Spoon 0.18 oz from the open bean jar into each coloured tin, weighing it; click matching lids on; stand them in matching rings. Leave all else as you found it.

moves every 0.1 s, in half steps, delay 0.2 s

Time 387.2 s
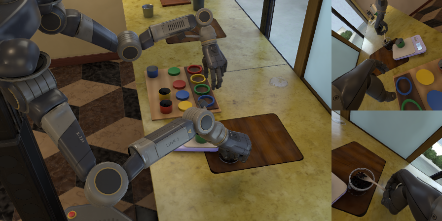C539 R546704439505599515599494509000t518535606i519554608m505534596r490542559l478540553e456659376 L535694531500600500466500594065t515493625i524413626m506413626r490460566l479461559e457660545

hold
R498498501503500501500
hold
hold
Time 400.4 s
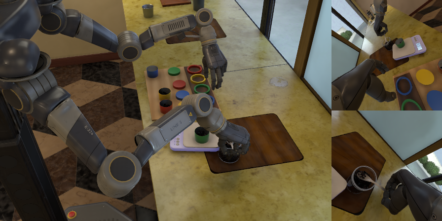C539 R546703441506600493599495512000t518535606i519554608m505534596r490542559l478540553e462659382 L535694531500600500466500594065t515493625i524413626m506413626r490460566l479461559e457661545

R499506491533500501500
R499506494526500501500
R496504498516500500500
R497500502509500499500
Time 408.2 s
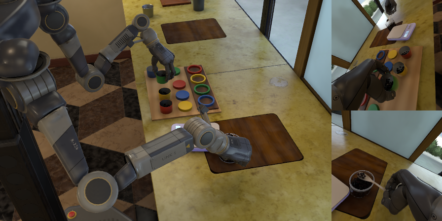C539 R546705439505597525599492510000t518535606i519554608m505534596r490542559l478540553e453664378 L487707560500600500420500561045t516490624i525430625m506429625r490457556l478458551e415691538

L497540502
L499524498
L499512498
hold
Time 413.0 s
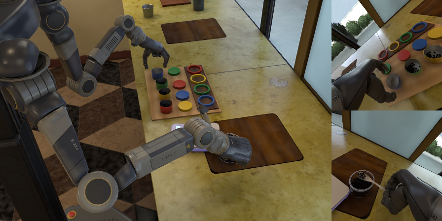C539 R546705439505597525599492510000t518535606i519554608m505534596r490542559l478540553e453664378 L480706582500600500402500479066t515494624i524413626m507413625r490460566l479461559e407693533

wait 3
L497500499
hold
L497500499
hold
hold
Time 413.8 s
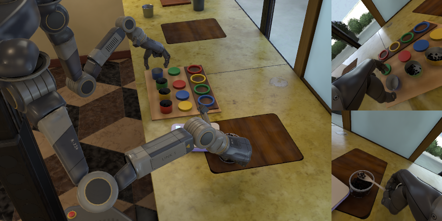C539 R546705439505597525599492510000t518535606i519554608m505534596r490542559l478540553e453664378 L480707582500600500402500480066t515494624i524413626m507413625r490460566l479461559e407693533

L498510501
L500522500
L500534500
L500540500
L500532500
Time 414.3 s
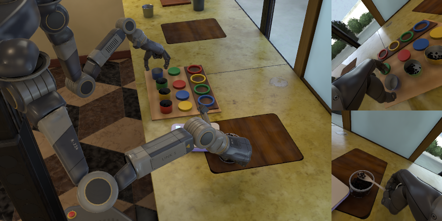C539 R546705439505597525599492510000t518535606i519554608m505534596r490542559l478540553e453664378 L480711582500600500402500480066t515494624i524413626m507413625r490460566l479461559e406693531

L498520501
L498508501
hold
hold
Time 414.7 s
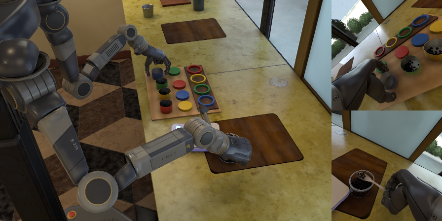C539 R546705439505597525599492510000t518535606i519554608m505534596r490542559l478540553e453664378 L481716583500600500402500480066t515494624i524413626m507413625r490460566l479461559e404693530

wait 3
L498498501
hold
hold
Lt500495500i500503500m500504500
Lt500494500i500504500m500505500
Li500504500m500505500
Lt499495500i500504500m500505500
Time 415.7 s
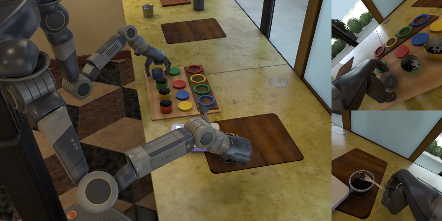C539 R546705439505597525599492510000t518535606i519554608m505534596r490542559l478540553e453664378 L481716583500600500402500480060t516490624i524416626m507416625r490460566l479461559e404693530

Lt499496500i500505500m500505500
Lt500496500m500505500
Lt500496500i500505500m500505500
Lt500501500i500505500m500501500
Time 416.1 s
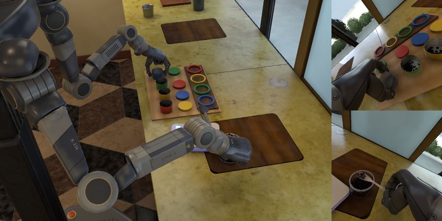C539 R546705439505597525599492510000t518535606i519554608m505534596r490542559l478540553e453664378 L481716583500600500402500480050t515486624i524421626m507422626r490460566l479461559e404693530

Li500506500
Lt500497500i500501500m500502499
Lt501490499i500501499m500505499r500499498l500499499
Lt501485499i500503499m500506499r500500497l501500497
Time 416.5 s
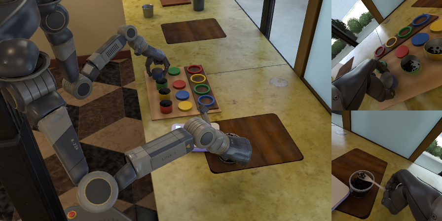C539 R546705439505597525599492510000t518535606i519554608m505534596r490542559l478540553e453664378 L481716583500600500402500480048t515487624i524425626m506423625r490460566l479461559e404693530

L499498498t501487499i499505499r500500497l501500497
L499488498i499506499m500507498r500500497l501499497
L499476498r500500497l501500497
L500458496r500500497l500500498
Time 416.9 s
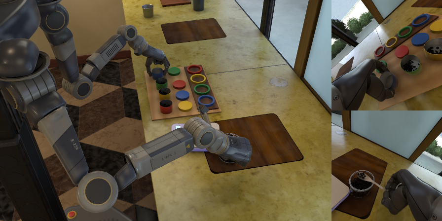C539 R546705439505597525599492510000t518535606i519554608m505534596r490542559l478540553e453664378 L481715582500600500402500480046t515484625i524424625m507423625r490460562l479461556e404693530

L502446487r500500497l500500498
L513448464500502500500
L523456437500506500500r500499497l500499498
L532474410500512500500
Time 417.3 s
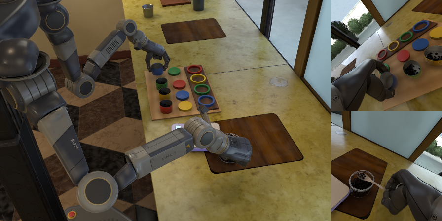C539 R546705439505597525599492510000t518535606i519554608m505534596r490542559l478540553e453664378 L482705579500600500402500480046t515485625i524424625m507424625r490460559l479461553e407693532

L539490395500516500500
L541496389498518501500
L541498389499518498500r499499499l500499499
L543498390499518498500
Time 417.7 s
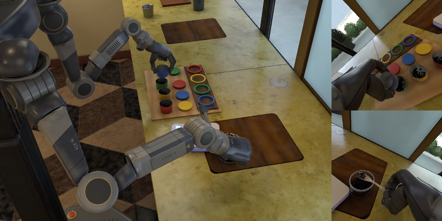C539 R546705439505597525599492510000t518535606i519554608m505534596r490542559l478540553e453664378 L491702557499600500400499491046t515485625i524424625m507424625r490459557l479460552e407693530

L542500388500518500500
L541500389500518500500r500498499l500499500
L541498389499520498500
L542498388499520498500
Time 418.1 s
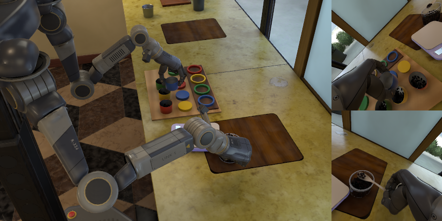C539 R546705439505597525599492510000t518535606i519554608m505534596r490542559l478540553e453664378 L500702535500600501400500503046t515485625i524424625m507424625r490458556l478459551e411692530

L542498391500518500500
L542498391497518499500
L541498389497518499500
L541498389499518498500
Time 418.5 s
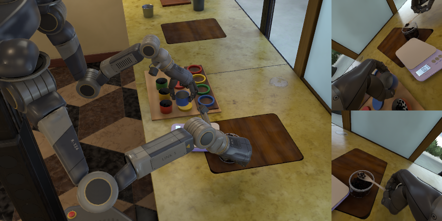C539 R546705439505597525599492510000t518535606i519554608m505534596r490542559l478540553e453664378 L511702507500600500402500520046t515485625i524424625m507424625r490457556l478458551e421690529

L540500392499518498500
L536510404499514498500
L530520421499510498500
L519530446499506498500
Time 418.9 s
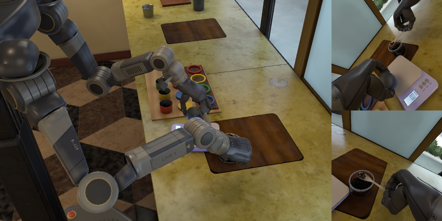C539 R546705439505597525599492510000t518535606i519554608m505534596r490542559l478540553e453664378 L520703483500600500405500532046t515485625i524424625m507424625r490457556l478458551e433685524

L510536473
L502530492
L498518501
hold
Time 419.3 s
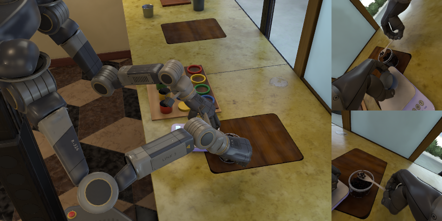C539 R546705439505597525599492510000t518535606i519554608m505534596r490542559l478540553e453664378 L523709474500600500406500535046t515485625i524424625m507424625r490457556l478458551e435683521

L498502504
hold
Lt500488498
hold
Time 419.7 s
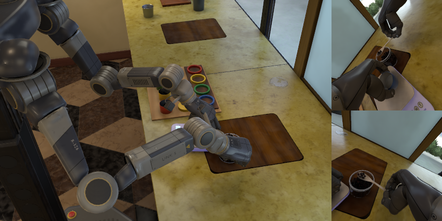C539 R546705439505597525599492510000t518535606i519554608m505534596r490542559l478540553e453664378 L523711474500600500406500535046t515485625i524424625m507424625r490457556l478458551e434684521

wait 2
L498498504
hold
L497498502
hold
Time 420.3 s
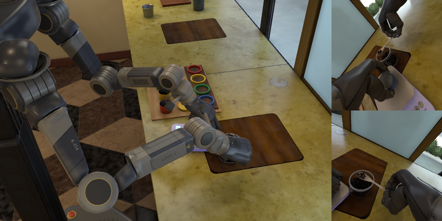C539 R546705439505597525599492510000t518535606i519554608m505534596r490542559l478540553e453664378 L523711475500600500406500534046t515485624i524424625m507424625r490457556l478458551e434684521

hold
Lt500494500i500502500m500503500
Lt500500501i500501500m500501500
Lt500501500i500498500m500499500
Lt500502500i500497500m500497500
Lt500503499i500496500m500496500
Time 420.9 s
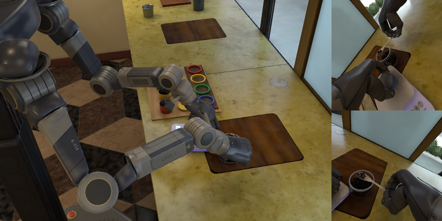C539 R546705439505597525599492510000t518535606i519554608m505534596r490542559l478540553e453664378 L523711475500600500406500534049t515487625i524423625m507423625r490457556l478458551e434684521

Lt500507500i500492500m500492500r500501502l500501501
Li500492500m500492500r500504504l501502505
Lr500501505l500501503
Lt500501500r500501503l501501505
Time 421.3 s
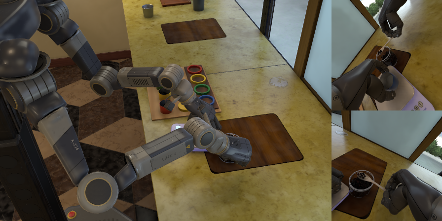C539 R546705439505597525599492510000t518535606i519554608m505534596r490542559l478540553e453664378 L523711475500600500406500534062t515492625i524415625m507415625r490459558l478459553e434684521

Lr500499504l501501504
L498494501
L498490501r500499503l500501502
L498480504r500500502
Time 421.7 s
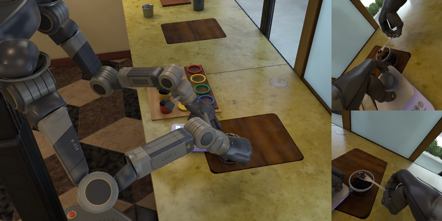C539 R546705439505597525599492510000t518535606i519554608m505534596r490542559l478540553e453664378 L523710475500600500406500534066t515494625i524413625m507413625r490459563l479461558e434684521

L496466505500502500500l500500501
L500458516500508500500r500501501
L507458538500516500500r500501501
L511464565500526500500
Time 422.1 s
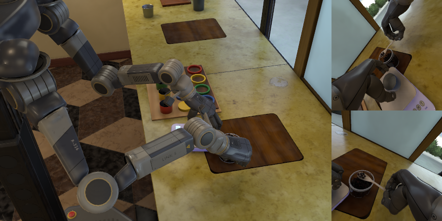C539 R546705439505597525599492510000t518535606i519554608m505534596r490542559l478540553e453664378 L524704476500600500407500537066t515494625i524413625m507413625r490459565l478461559e436683522

L516476588500538500500
L519484601500544500500
L520486607500546500500
L520484607500548500500
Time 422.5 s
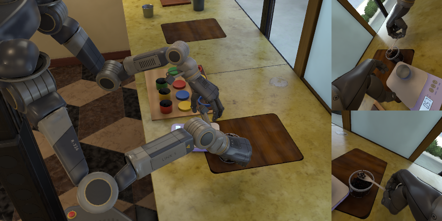C539 R546705439505597525599492510000t518535606i519554608m505534596r490542559l478540553e453664378 L527698494500600500420500560066t515494625i524413625m507413625r490460566l478461559e440680529

L520484607500548500500
L519486605500546500500
L519486601500544500500
L515488582500538500500
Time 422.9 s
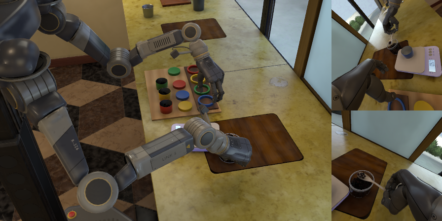C539 R546705439505597525599492510000t518535606i519554608m505534596r490542559l478540553e453664378 L532695517500600500446500584066t515494625i524413625m507413625r490460566l478461559e449671540

L509492558502526499500
L502494531502514499500
L498496513
hold
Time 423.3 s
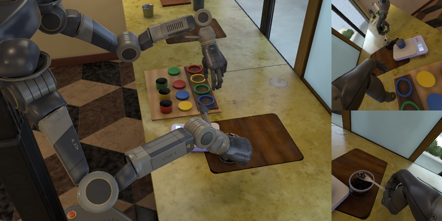C539 R546705439505597525599492510000t518535606i519554608m505534596r490542559l478540553e453664378 L535694531500600500465500594066t515494625i524413625m507413625r490460566l478461559e456661546

hold
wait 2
L497500499
L496500498
L496500498
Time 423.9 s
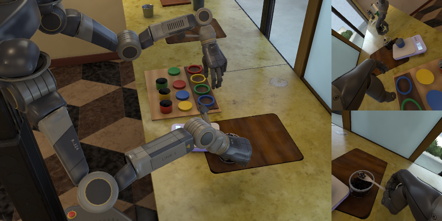C539 R546705439505597525599492510000t518535606i519554608m505534596r490542559l478540553e453664378 L535694531500600500465500594066t515494625i524413625m507413625r490460566l478461559e456660546

hold
hold
R491498505
R484498508497500499500
R473498514
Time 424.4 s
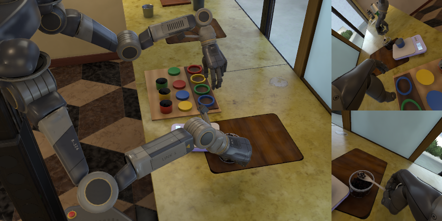C539 R546705439505597525599492510000t518535606i519554608m505534596r490542559l478540553e453664378 L535694531500600500465500594066t515494625i524413625m507413625r490460566l478461559e456661546

R465496519
R460496522497502499500
R459498520e491508501
R458498523497500499500
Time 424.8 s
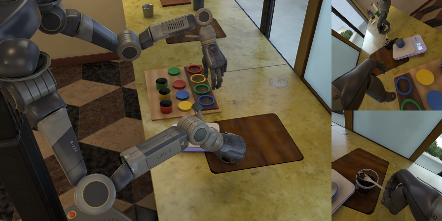C539 R539705443506597523599492509000t518535606i519554608m505534596r490542559l478540553e449667378 L535694531500600500465500594066t515494625i524413625m507413625r490460566l478461559e456661546

R458496523496500500500
R458496523
R460496522496500500500
R465494519491500501500
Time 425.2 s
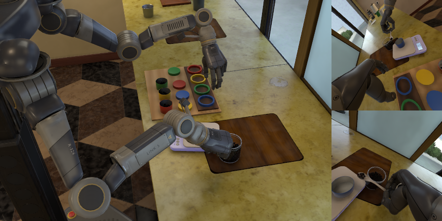C539 R530704448506598521599492509000t518535606i519554608m505534596r490542559l478540553e446670378 L535694531500600500465500594066t515494625i524413625m507413625r490460566l478461559e456661546

R473492517484500500500
R483486515475498501500
R493482511468500501500
R497480511464500498500e567464525
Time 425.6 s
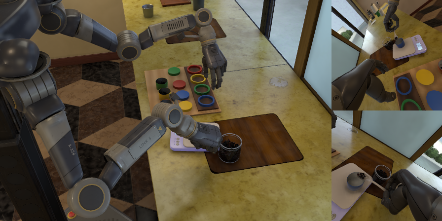C539 R525703451506599512599493510000t518535606i519554608m505534596r490542559l478540553e450669381 L535694531500600500465500594066t515494625i524413625m507413625r490460566l478461559e456661546

R498480513461500498500e571460532
R498476515460500499500e571458544
R497474518456500501500e571458555
R497472523453500500500e570456570
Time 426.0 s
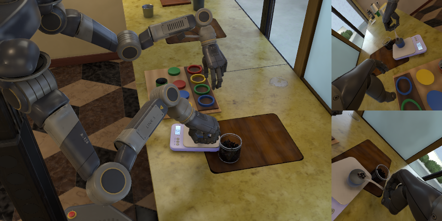C539 R524698453507598479599496512000t518535606i519554608m505534596r490542559l478540553e464661388 L535694531500600500465500594066t515494625i524413625m507413625r490460566l478461559e456661546

R498470527451500499500e565456580
R498472532451500499500e555456588
R497474534451500499500e544460597
R496478535451500499500e533464597 L497498499
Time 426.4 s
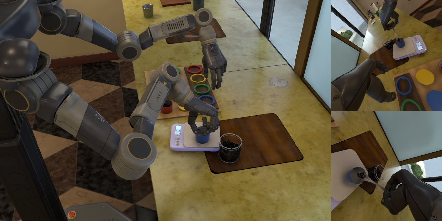C539 R524692456507586449599499512000t518535606i519554608m505534596r490542559l478540553e478651405 L535694531500600500465500594066t515494625i524413625m507413625r490460566l478461559e456661546

R497482534455500499500
R498486527464500498500
R497486518476498498500
R499478505486498499500
